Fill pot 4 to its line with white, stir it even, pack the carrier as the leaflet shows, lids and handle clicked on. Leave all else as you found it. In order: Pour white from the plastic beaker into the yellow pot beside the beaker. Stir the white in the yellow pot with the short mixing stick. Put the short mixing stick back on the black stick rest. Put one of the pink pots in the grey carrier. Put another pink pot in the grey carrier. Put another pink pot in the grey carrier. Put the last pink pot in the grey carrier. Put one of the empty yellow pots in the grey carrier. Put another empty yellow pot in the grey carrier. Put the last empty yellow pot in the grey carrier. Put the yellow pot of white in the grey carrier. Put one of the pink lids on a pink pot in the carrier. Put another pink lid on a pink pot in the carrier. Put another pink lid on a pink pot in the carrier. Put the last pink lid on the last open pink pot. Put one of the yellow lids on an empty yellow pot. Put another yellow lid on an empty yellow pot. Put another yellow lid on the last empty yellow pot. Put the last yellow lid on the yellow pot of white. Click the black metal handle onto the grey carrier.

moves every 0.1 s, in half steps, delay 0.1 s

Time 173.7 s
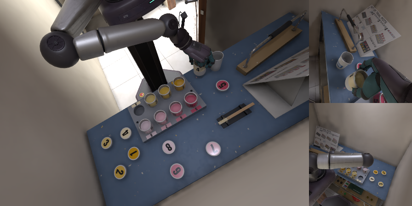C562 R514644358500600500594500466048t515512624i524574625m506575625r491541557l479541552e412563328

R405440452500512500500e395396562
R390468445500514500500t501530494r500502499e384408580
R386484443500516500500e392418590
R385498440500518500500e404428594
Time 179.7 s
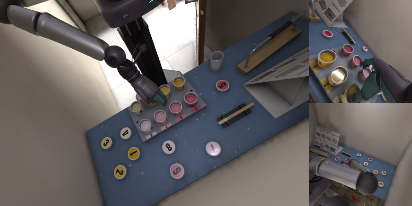C562 R465646324500600500574500433088t515495624i524598626m507598625r490540566l479539559e371546360

R628500534500502500500e571598423
R628500532e586590420
R628502532e598582420
R628502532e611576425
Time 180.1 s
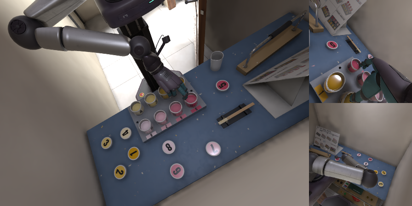C562 R487646329499600501573501432088t515495624i524598626m507598625r490540566l479539559e383563347

R628502534e620570430
R628500534e627562438
R626500533e632554447
R624506533
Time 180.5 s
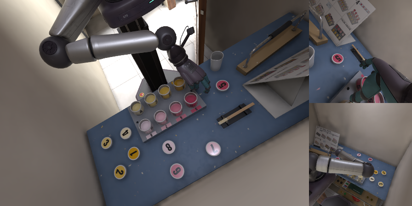C562 R510647334499600501573501432088t515495624i524598626m507598625r490540566l479539559e403575335

R620514532e642516457
R607534528e629516471
R584556521
R554572514
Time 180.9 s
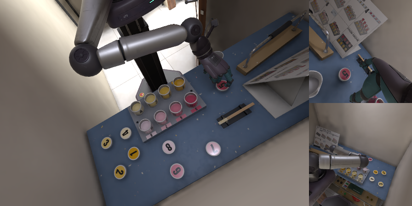C562 R530649339499600501573501432088t515495624i524598626m507599625r490540566l479539559e427580327

R527576509e547520500
R509560504e531504498
R502534502e517496497
R498512502e506498499
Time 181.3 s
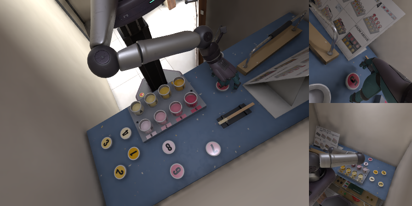C562 R538662341499600500573501432088t515495624i524598626m507599625r490540566l479539559e437584327

Re502500500
R498500502
hold
R498502502t500506500i500495500m499495500
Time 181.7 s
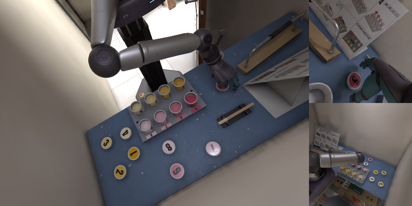C562 R538663341499600500573501432088t515495624i524598626m507599625r490540566l479539559e438584327

R498514502i500490500
R498528502498502498500t500506500i500496500m500495500e510502500
R498540502t500505500i500496500m500495500e521496498
R498542502t500504500m500495500
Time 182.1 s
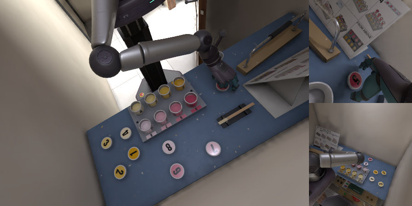C562 R538666341500600500573500432076t515501624i524590626m506594625r490540566l479539559e438584327

R498530500t500508500i500496500m500497500
Rt500501500i500501500
Ri500500499m500499500
Ri500500499
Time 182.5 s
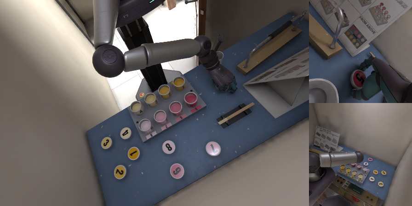C562 R538671341500600500573499431066t515508624i524588626m506589625r490540566l479539559e440584327

Rt500499500i500499500
hold
hold
hold
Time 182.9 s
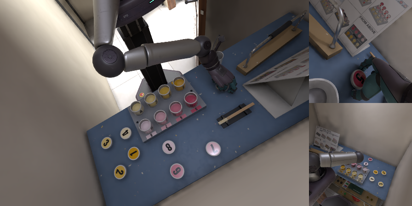C562 R538672341500600500573499431068t515505624i524588625m506589625r490540566l479539559e440584327

R498498502
hold
hold
R498498502t500505500i500495500m500495500
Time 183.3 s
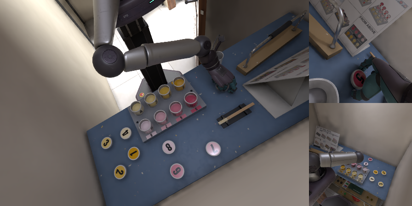C562 R538671341500600500573499431068t515505624i524588625m506589625r490540566l479539559e440584327

hold
Rt500505500i500495500m500495500
R498498502502500500500t500505500i500495500m500495500
Ri500495500m500495500
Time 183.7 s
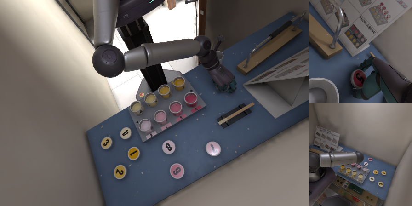C562 R538671341500600500573499431059t515510624i524583625m506584625r490540566l479539559e440584327

Rt500504500i500495500m500495500
Rt500505500i500498500m500498500
Rt501517498i499493499m500493498r500500498l500500499
Rt502529494i499488498m500488497r500500497l501500497
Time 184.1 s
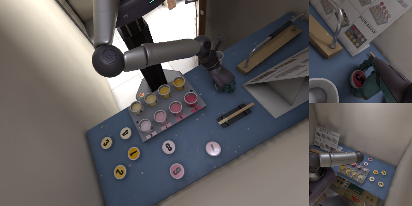C562 R537671341500600501573500431054t515511624i524579625m506580625r490540566l479539559e440584327

Rt503532493i499485498m500486497
Rt503533492i499483497m500484496r500500497l501501497
Rt502532492m499483496r500500497
Rl500500498
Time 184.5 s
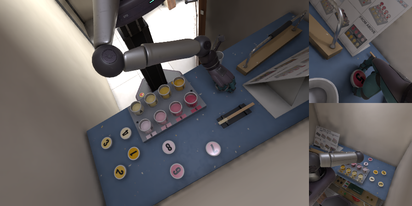C562 R537671341500600501573500431050t515514624i524579625m506580625r490540562l479539556e440584327

Rr500500497l500500498
R498486502
R498460502t503532492r500501497l500501498
R489428496498494500500e482450485
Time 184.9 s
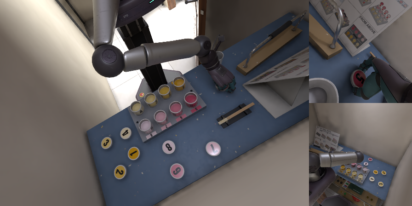C562 R537671341500600501573500431050t515514624i525579625m505580625r490540559l479540553e440584326

R472402487500488500500e459420480
R444400472500478500500r499501499l500501499e426400484
R416416458500468500500e396380493
R394438448500460500500e385368507
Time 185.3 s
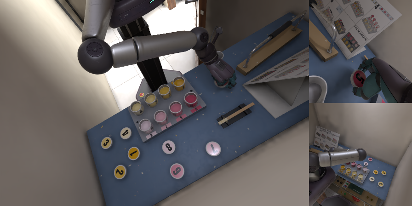C562 R534657339500600500577500436050t515514624i525579625m505580625r490541557l478541552e434572324

R383454442500454500500r500501499e391356521
R379464439502454500500e415342529
R381468440502452500500e453330534
R396482446502460500500
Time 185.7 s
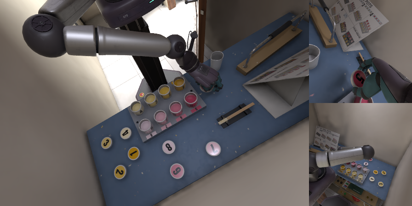C562 R515648329500600500590500457050t515514624i525579625m505580625r490542556l478541551e415549326

R424506460500470500500
R454520475500482500500
R477520490
hold
